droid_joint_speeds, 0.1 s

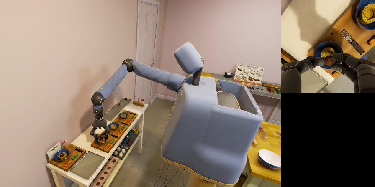R joints 98 15 -113 104 -68 3 -41, 691 37 78, 0 -1 -100, -79 -62 1, 17, tips 0 -19 158, 15 20 160, -15 20 160. Torso joints 777. Base. Camera 74 839 994, 30 -84 -46, -93 -36 5

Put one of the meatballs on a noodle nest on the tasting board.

[-0.02, -0.01, -0.01, 0.00, 0.00, -0.02, 0.01, 0.99, 0.000, 0.000, 0.000, 0.000, 0.000, 0.000, 0.000, 0.000, 0.000, 0.000, 0.000, 0.000, 0.00]
